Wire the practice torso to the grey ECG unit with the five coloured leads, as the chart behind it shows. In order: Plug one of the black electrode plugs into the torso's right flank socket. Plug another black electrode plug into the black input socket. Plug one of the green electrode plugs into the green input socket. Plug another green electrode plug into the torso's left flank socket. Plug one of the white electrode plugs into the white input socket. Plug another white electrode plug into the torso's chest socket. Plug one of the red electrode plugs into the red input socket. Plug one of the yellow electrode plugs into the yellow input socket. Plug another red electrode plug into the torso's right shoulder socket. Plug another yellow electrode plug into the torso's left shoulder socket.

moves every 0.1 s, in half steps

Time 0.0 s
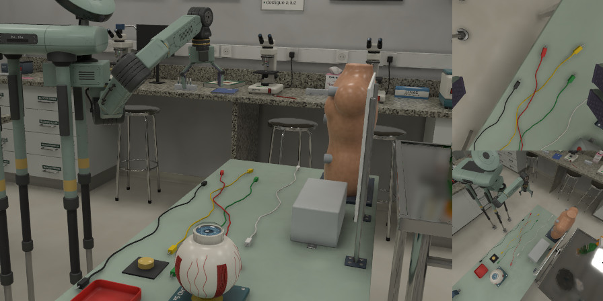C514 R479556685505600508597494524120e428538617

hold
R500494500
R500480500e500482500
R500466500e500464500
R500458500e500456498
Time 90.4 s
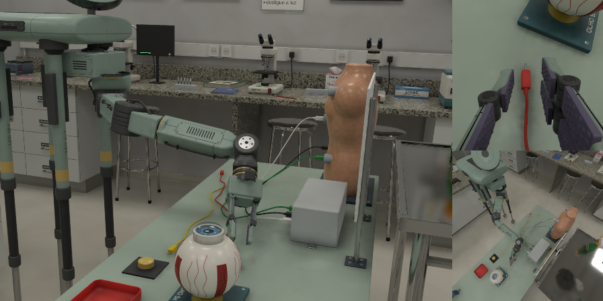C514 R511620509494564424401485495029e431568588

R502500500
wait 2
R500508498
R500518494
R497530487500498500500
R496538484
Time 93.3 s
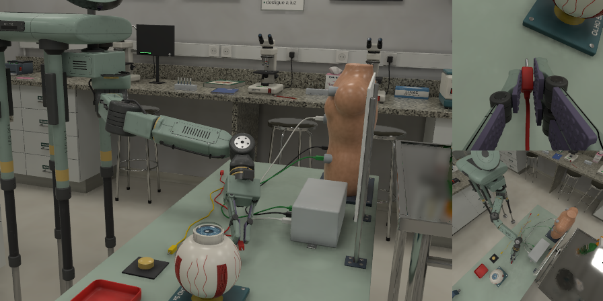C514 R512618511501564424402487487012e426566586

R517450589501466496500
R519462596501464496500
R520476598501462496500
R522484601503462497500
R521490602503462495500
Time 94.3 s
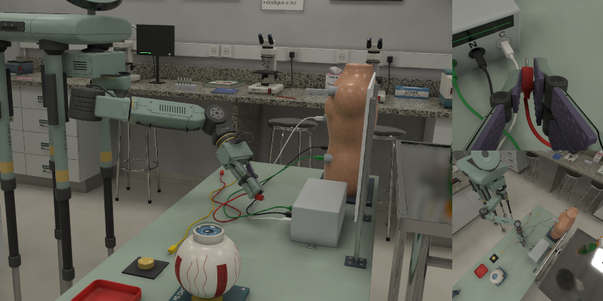C514 R523608562552564443430494429012e403557583

R531508599505462497500
R533510597505462495500e502512499
R539514597505462497500e511510499
R545520592505462497500e521516499
R556530580505466497500e539520502
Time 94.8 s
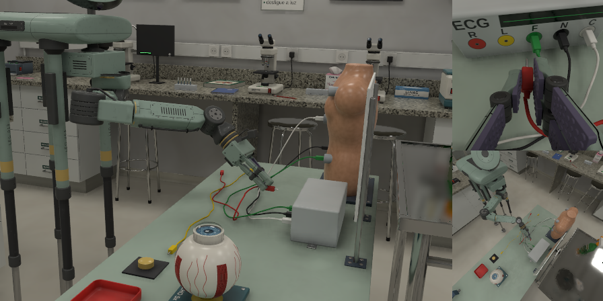C514 R532611587569564466457498410012e404561583

R563536568502474499500
R561538544500484498500
R552534522
R536528505
R521518497
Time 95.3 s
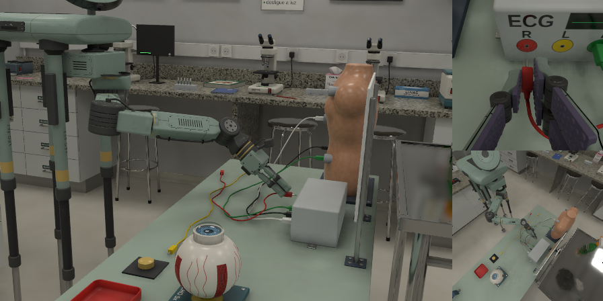C514 R546620597573564476469500405012e417567584

hold
hold
hold
hold
R507500498501500502500
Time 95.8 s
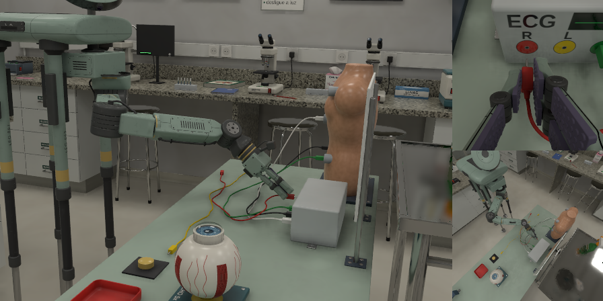C514 R548621597573564476469500405012e417568584

R514498495501502502500
R516498496
R514498495
R512500495
R509500498
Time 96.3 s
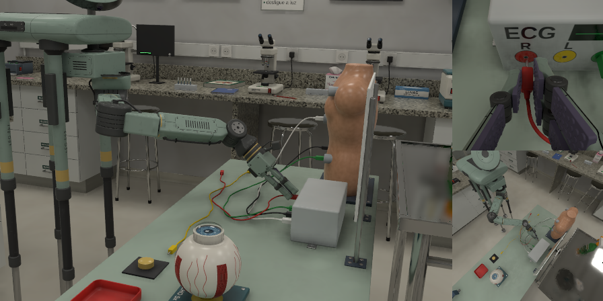C514 R551621595572565476468500405012e421568585

R506500500
R507500498
R507500498
R507500498
R505498497500500500500
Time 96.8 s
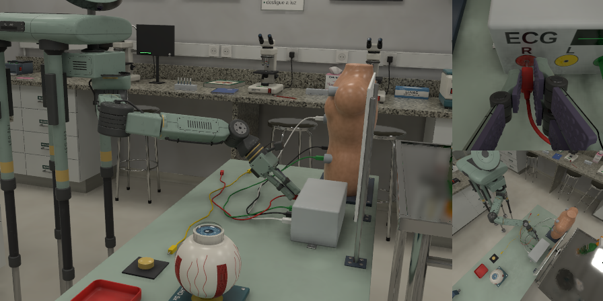C514 R553621595572565476468500405012e422568585

R502498499
hold
hold
R507500498
R511500497
R514500495
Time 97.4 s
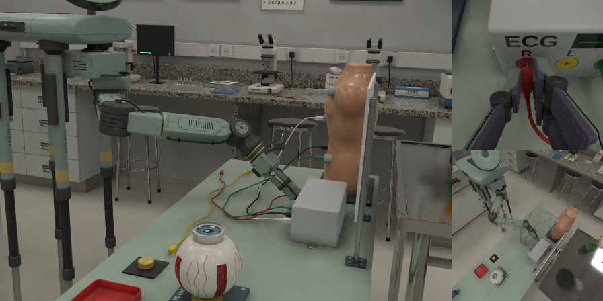C514 R554621595572565476468500405012e423568585

R514502495
R514502495
R516502494
R517502492
R517502492
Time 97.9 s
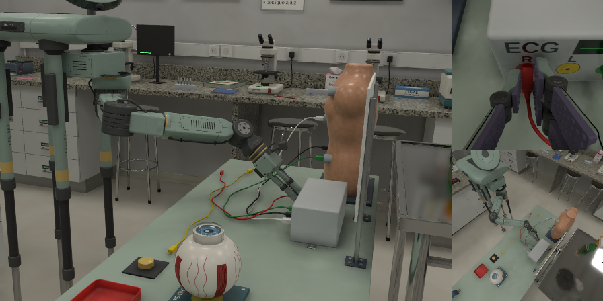C514 R555621594572566476468501405012e425568586

Re508496502
hold
hold
hold
R505500497
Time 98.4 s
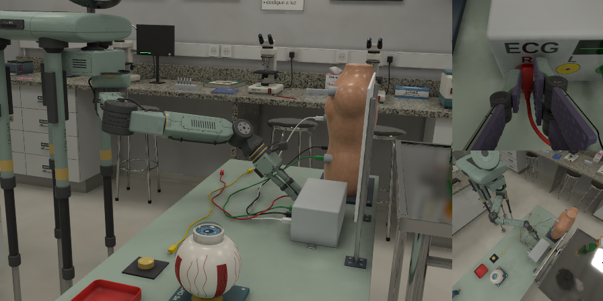C514 R555621594572566476468501405012e425567586

R500500498
R496500499
R496500501
hold
hold
